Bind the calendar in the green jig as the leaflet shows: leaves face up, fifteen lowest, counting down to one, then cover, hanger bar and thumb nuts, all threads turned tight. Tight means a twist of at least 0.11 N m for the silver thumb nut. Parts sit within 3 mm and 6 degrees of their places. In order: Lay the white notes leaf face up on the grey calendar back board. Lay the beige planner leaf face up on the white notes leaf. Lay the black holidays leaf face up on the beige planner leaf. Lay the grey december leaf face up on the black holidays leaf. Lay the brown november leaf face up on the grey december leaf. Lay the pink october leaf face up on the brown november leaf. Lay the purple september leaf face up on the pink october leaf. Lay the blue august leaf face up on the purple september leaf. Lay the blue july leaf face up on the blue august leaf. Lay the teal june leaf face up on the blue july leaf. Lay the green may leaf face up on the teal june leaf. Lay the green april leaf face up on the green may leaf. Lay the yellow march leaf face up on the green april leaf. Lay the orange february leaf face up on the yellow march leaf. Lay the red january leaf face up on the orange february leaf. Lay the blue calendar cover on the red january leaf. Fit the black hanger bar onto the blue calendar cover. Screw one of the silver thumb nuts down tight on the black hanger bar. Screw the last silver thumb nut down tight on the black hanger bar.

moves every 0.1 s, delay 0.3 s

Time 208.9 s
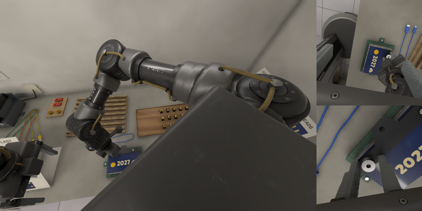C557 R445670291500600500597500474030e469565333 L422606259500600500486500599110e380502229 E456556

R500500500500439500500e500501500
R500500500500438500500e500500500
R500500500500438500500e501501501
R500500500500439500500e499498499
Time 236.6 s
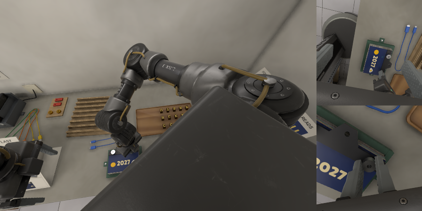C557 R470670294500600500575500566020e486577347 L422606259500600500486500599110e380502229 E456556

R501501500500557500500
R501501499500558500500e501504499
R501501499500558500500e495495497
R501501499500558500500
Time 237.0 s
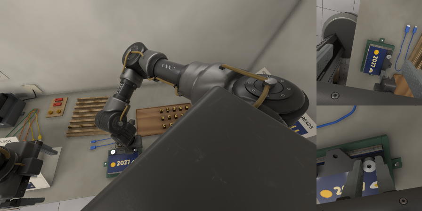C557 R470670294500600500600500495020e486577347 L422606259500600500486500599110e380502230 E456556

R501501499500558500500
R501501499500558500500e504507501
R500501499500557500500e498498499
R500501499500557500500e496495499
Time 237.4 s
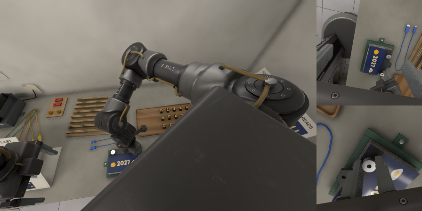C557 R470670294500600501567500426020e485577347 L422606259500600500486500599110e380502230 E456556

R500501499500558500500
R500501499500546500510
R500500499500525500500
R500499500500496500500
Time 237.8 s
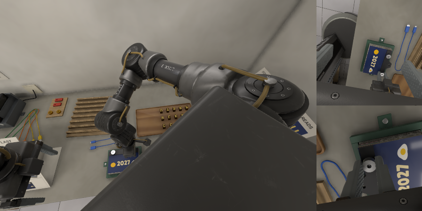C557 R469670294500600500496500400020e485576347 L421606259500600500486500599110e380502229 E456556

R500498500500466501500e496492500
R500499500500447500500
R500500500500439500500
R500500500500438500500
